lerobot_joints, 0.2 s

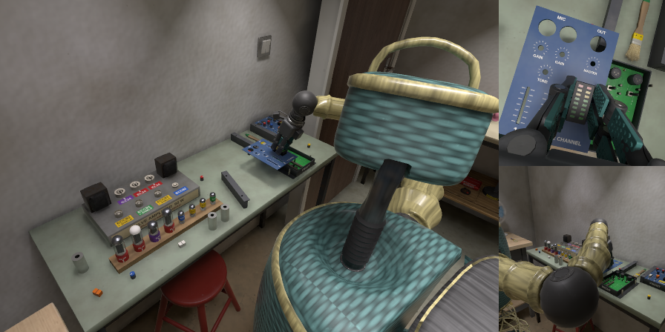R joints 126 75 67 124 91 79 39, 641 -371 111, 35 6 -94, 17 -98 0, 28. Torso joints 484. Base. Camera -89 347 741, 64 -50 -59, -59 -81 5
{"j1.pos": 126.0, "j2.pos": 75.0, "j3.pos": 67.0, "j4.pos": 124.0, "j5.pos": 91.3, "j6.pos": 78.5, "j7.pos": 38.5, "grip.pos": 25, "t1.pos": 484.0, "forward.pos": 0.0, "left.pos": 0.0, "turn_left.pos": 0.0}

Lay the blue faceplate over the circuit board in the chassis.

{"j1.pos": 127.5, "j2.pos": 77.8, "j3.pos": 67.2, "j4.pos": 125.8, "j5.pos": 92.0, "j6.pos": 80.7, "j7.pos": 37.5, "grip.pos": 16, "t1.pos": 484.1, "forward.pos": 0.0, "left.pos": 0.0, "turn_left.pos": 0.0}
